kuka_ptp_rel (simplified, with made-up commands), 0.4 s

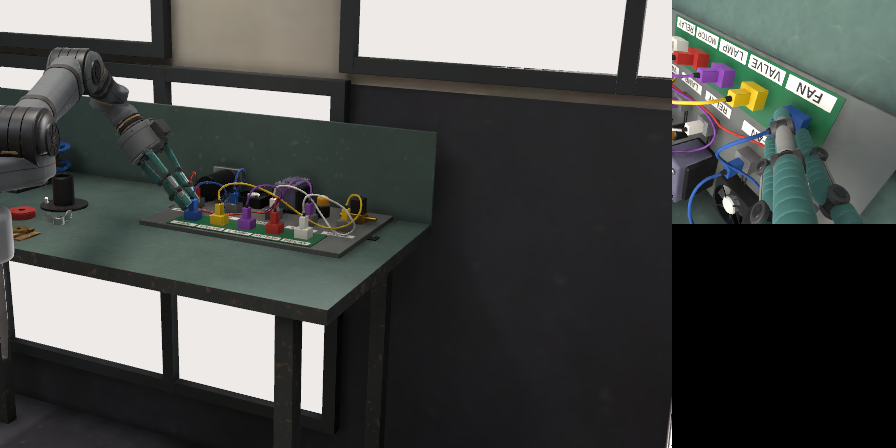R joints 17 -39 67 52 -70 97 124, 678 -64 58, 3 -67 -74, -87 34 -34, 21. Torso joints 747. Base. Camera -859 -1101 555, 88 38 -29, 41 -91 3

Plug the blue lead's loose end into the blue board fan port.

PTP_REL {A1 -0.25, A2 0.34, A3 0.30, A4 -0.19, A5 0.19, A6 -0.17, A7 -0.37}
GRIP(0.0)
